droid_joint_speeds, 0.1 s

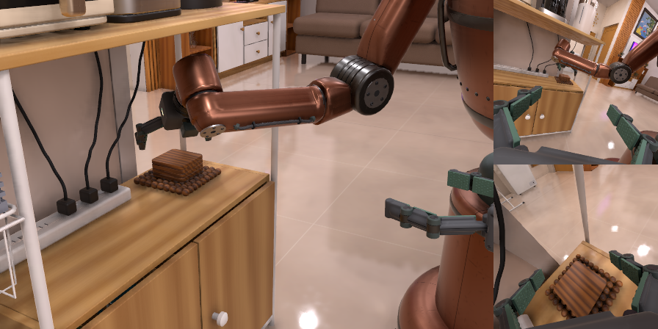R joints 38 6 -5 73 -40 -99 -88, 663 -413 81, 8 -74 -67, -99 -11 0, 138. L joints -17 32 -8 127 111 -48 92, 381 99 147, 37 -92 -7, -93 -38 3, 138. Torso joints 164. Camera 805 682 461, -25 -89 -37, -96 27 0

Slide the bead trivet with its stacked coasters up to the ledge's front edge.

[0.05, 0.03, 0.06, -0.12, 0.03, 0.01, 0.06, 0.00, 0.00, 0.00, 0.00, 0.00, 0.00, 0.00, 0.00, 0.00, 0.000]
